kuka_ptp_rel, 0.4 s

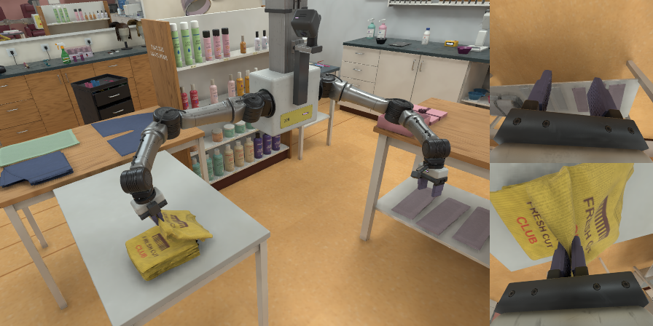R joints 65 101 -78 66 108 -87 -39, 247 -787 156, -1 19 -98, -5 98 19, 6. L joints 77 24 -82 64 76 -80 -67, 678 162 84, 13 -5 -99, -94 31 -14, 57. Torso joints 273. Base. Camera 1090 -984 831, -72 48 -51, 58 81 -5

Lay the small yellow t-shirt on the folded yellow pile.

R: PTP_REL {A1 -0.93, A2 -3.37, A3 -1.46, A4 -7.45, A5 -0.03, A6 1.85, A7 -4.56}
R: GRIP(1.6)
